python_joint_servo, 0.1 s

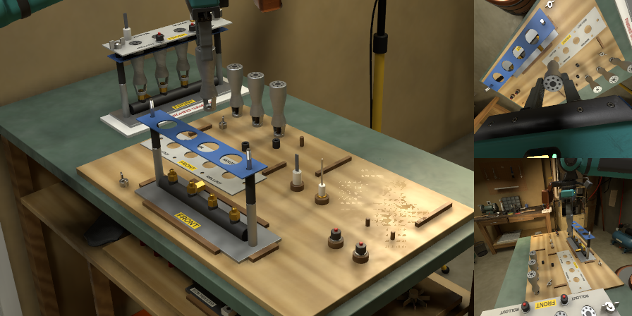R joints -5 6 74 0 100 21, 705 58 1136, 0 0 -100, 28 96 0, 35. Camera 218 -1101 1608, 37 79 -48, 89 -44 -5
arm.servo_j([-0.091, 0.110, 1.291, -0.001, 1.738, 0.374])
arm.gripper.move(0.035)

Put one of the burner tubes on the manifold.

arm.servo_j([-0.084, 0.006, 1.380, -0.002, 1.757, 0.367])
arm.gripper.move(0.025)
